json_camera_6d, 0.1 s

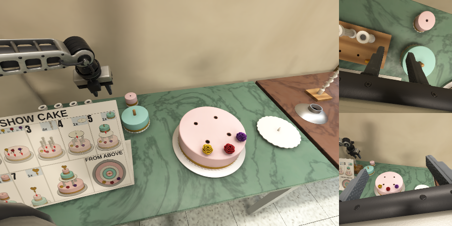R 360 -12 34, -36 -55 75, 89 -44 11, 110. L -259 -81 615, -8 39 92, 97 -17 16, 42. Base. Head 18 46. Camera 573, 0 -69 -72
{"right": {"position": [0.360, -0.012, 0.034], "rotation": [-0.264, -0.712, -0.651, 0.893, -0.435, 0.114], "gripper": 0.110}, "left": {"position": [-0.259, -0.081, 0.615], "rotation": [-0.217, -0.904, 0.368, 0.973, -0.168, 0.158], "gripper": 0.042}, "base": [0.000, 0.000, 0.000], "head": [0.315, 0.806]}

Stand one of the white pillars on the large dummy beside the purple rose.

{"right": {"position": [0.360, -0.012, 0.034], "rotation": [-0.264, -0.712, -0.651, 0.893, -0.435, 0.114], "gripper": 0.110}, "left": {"position": [-0.308, -0.075, 0.626], "rotation": [-0.260, -0.900, 0.350, 0.959, -0.201, 0.198], "gripper": 0.042}, "base": [0.000, 0.000, 0.000], "head": [0.313, 0.805]}
